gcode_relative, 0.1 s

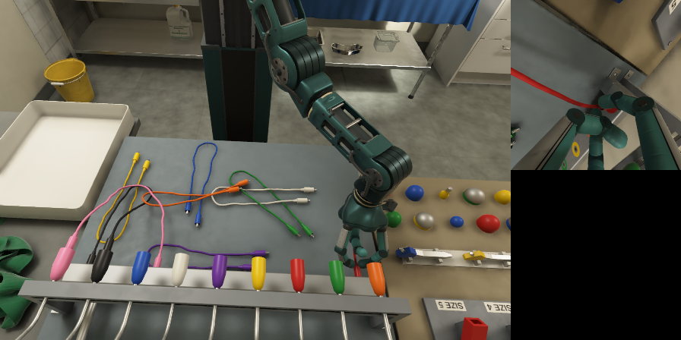R 544 298 905, 61 -1 -79, 79 0 61, 22, tips 0 30 106, 12 7 145, -12 7 146. Base. Camera 780 68 1526, -61 0 -79, -3 100 3

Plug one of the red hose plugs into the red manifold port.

G91 G1 X0.0 Y0.0 Z0.0 A0.0 B0.0 C0.0 S37.0
M100 (index) 5.1 3.1 -0.2
M100 (middle) -3.4 2.3 -0.1
